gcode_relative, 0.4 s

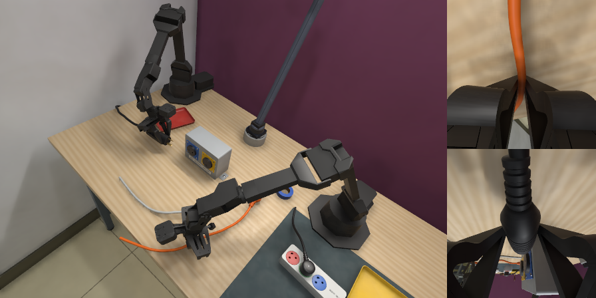R 354 -176 62, -12 47 -87, -96 -29 -3, 40. L 522 214 15, 15 -6 -99, 35 94 -1, 5. Camera 729 463 778, -53 -46 -72, -74 67 12

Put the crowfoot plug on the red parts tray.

T1 G91 G1 X-53.2 Y-61.9 Z0.9 A-0.1 B-0.5 C2.7 S29.6
T2 G91 G1 X0.0 Y0.0 Z0.0 A0.0 B0.0 C0.0 S0.0
